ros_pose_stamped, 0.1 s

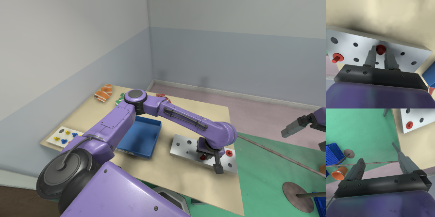R 498 -312 1040, 0 0 -100, 0 100 0, 94. L 365 -46 859, 0 0 -100, -22 98 0, 26. Base. Head 28 48. Camera 120 37 1389, 59 31 -74, 47 -88 0
right_pose: {position: {x: 0.4978, y: -0.3118, z: 1.0403}, orientation: {x: 0.000, y: 1.000, z: 0.000, w: 0.000}}
right_gripper: {position: 0.0940}
left_pose: {position: {x: 0.3653, y: -0.0465, z: 0.8591}, orientation: {x: -0.110, y: 0.994, z: 0.000, w: 0.001}}
left_gripper: {position: 0.0265}
base: {forward: 0.0000, left: 0.0000, turn_left: 0.000}
head: {pan: 0.489, tilt: 0.839}

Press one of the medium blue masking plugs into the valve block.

right_pose: {position: {x: 0.4977, y: -0.3118, z: 1.0404}, orientation: {x: 0.000, y: 1.000, z: 0.000, w: 0.000}}
left_pose: {position: {x: 0.3649, y: -0.0434, z: 0.8880}, orientation: {x: -0.109, y: 0.994, z: -0.001, w: -0.003}}
base: {forward: 0.0002, left: 0.0000, turn_left: 0.000}
